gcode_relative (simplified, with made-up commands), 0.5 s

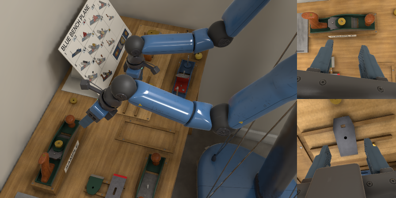R 564 -132 82, 0 0 -100, -23 -97 0, 66. L 695 161 254, 57 -5 -82, -38 -90 -21, 50. Base. Camera 456 839 1269, 4 -60 -80, -100 -6 0

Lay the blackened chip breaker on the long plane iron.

T1 G91 G1 X0.6 Y1.8 Z-43.0
